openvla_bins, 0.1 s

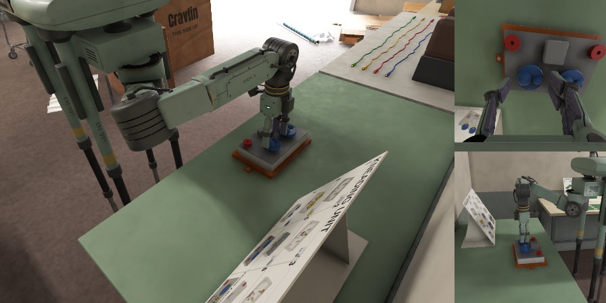R 135 -47 846, 4 75 65, 60 -54 59, 70. Base. Camera 622, -3 -75 -66

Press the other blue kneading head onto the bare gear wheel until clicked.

128 119 120 126 134 121 149 128 128 128
